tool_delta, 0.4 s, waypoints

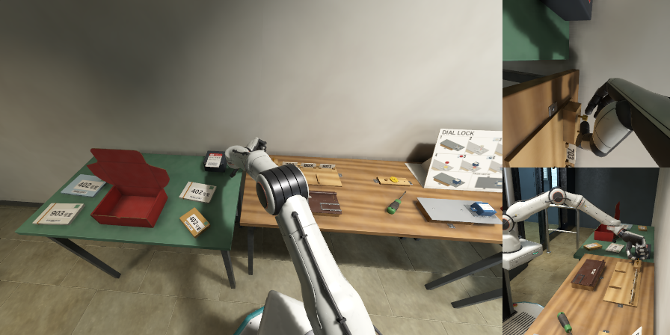R 89 692 795, 79 57 22, -27 0 96, 8, tips 24 45 154, 25 87 157, 9 62 105, -14 57 94, -30 56 85. Base. Camera 741, 0 69 72, 100 0 0

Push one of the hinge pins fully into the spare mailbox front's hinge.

R503500502500500500492t500505500i501492500m500500499r500500501l500500500
